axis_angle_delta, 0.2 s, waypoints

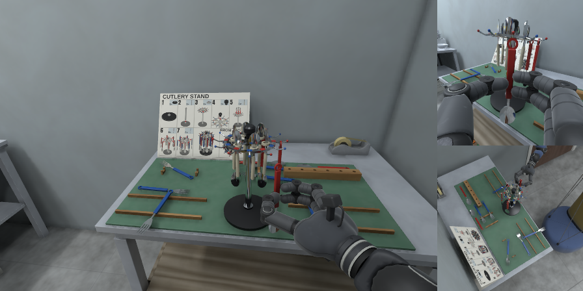R 496 -376 175, 84 53 -8, 54 -84 0, 5, tips 0 -15 159, 15 13 160, -15 13 160. Base. Camera 76 -320 504, 88 16 -44, 15 -99 -5

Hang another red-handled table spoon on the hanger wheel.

position: 0.7 0.4 0.1; rotation: -0.23 -0.88 -0.43 0.5; gripper: 0.0; thumb: 0.0 0.5 -0.3; index: 0.0 -0.3 -0.2; middle: 0.0 -0.5 -0.2
base: 0.0 0.0 0.0
